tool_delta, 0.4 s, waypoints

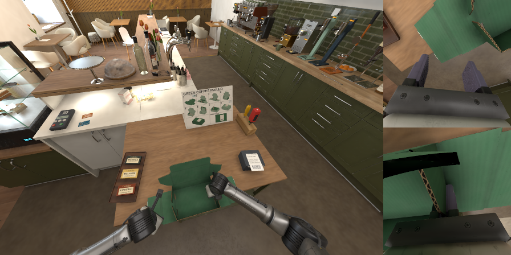R 125 794 199, 0 100 0, 97 0 24, 2. L -172 699 80, -4 97 24, 86 16 -48, 66. Base. Head -4 49. Camera 1715, 0 75 66, 100 0 0

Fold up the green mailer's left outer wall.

R497500507500500500498 L473509515509516471500 B500500500
